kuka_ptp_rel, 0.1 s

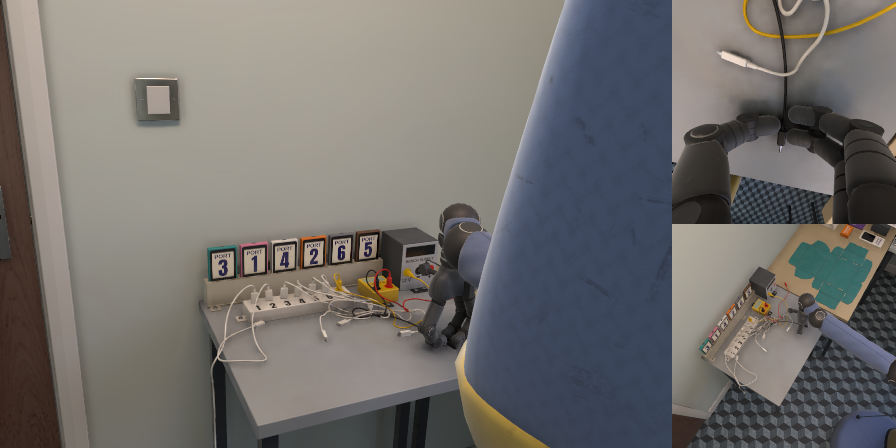R joints 8 8 24 90 21 -100 51, 631 -568 1, 0 0 -100, -12 -99 0, 7, tips 0 -16 158, 15 14 159, -15 14 159. Torso joints 936. Base. Camera 47 349 602, 67 -67 -31, -70 -72 4

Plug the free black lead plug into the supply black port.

GRIP(4.4)
SET_thumb({thumb_x 0.0, thumb_y -0.6, thumb_z -1.7})
SET_index({index_x 0.0, index_y 1.0, index_z -0.8})
